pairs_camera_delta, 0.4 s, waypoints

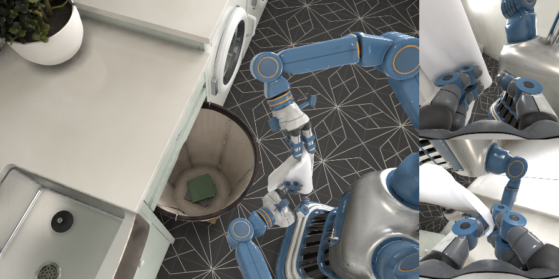R 228 19 839, 44 87 21, 26 10 -96, 0, tips 0 -7 117, 16 11 121, -21 4 118. L 265 169 1004, 83 -42 35, 54 75 -38, 18, tips 0 21 116, 15 -19 117, -15 -19 117. Camera 1898, -4 -43 -90

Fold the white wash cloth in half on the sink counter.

R: position x=+0 y=+0 z=+0 thumb thumb_x=+0 thumb_y=+18 thumb_z=-13 index index_x=-1 index_y=-18 index_z=-10 middle middle_x=+6 middle_y=-12 middle_z=-6 | L: position x=+0 y=+0 z=+0 rotation rx=+0.0 ry=+0.1 rz=+0.1 grip=+1 thumb thumb_x=+0 thumb_y=+0 thumb_z=+0 index index_x=+0 index_y=+0 index_z=+0 middle middle_x=+0 middle_y=+0 middle_z=+0
